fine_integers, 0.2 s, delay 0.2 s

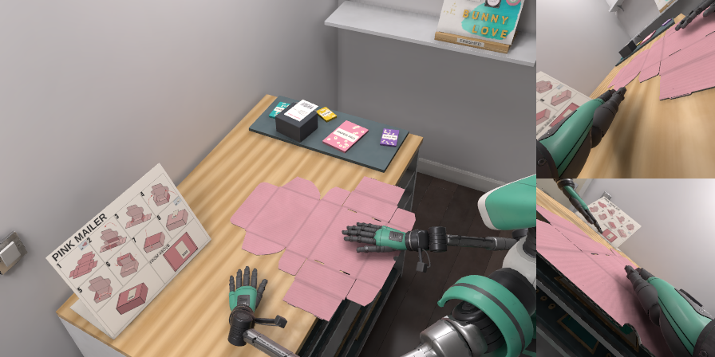R 500 93 822, 44 26 -86, 73 46 51, 30, tips 56 104 75, 26 144 96, 4 154 102, -17 145 98, -40 123 85. L 587 485 844, 26 -20 -94, -74 59 -33, 30, tips 56 -104 75, 27 -144 97, 4 -154 102, -18 -144 97, -40 -123 85. Base. Camera -191 916 2173, 60 -41 -69, -63 -77 -8
50015,9342,82188,13545,24506,6598,3003,5623,10358,7468,2638,14352,9639,396,15370,10158,-1750,14494,9762,-3994,12337,8497,58694,48501,84405,-12865,26627,-4523,2990,5560,-10373,7482,2675,-14362,9653,396,-15365,10179,-1787,-14446,9698,-3986,-12342,8492,0,0,0

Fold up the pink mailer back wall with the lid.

51729,10006,80239,12160,22291,9445,2971,5599,10371,7474,2710,14322,9710,400,15368,10162,-1785,14471,9699,-4013,12279,8571,58742,48515,84339,-12904,26612,-4505,3045,5543,-10379,7485,2672,-14360,9657,395,-15377,10166,-1785,-14494,9675,-4010,-12285,8567,7,2,-3
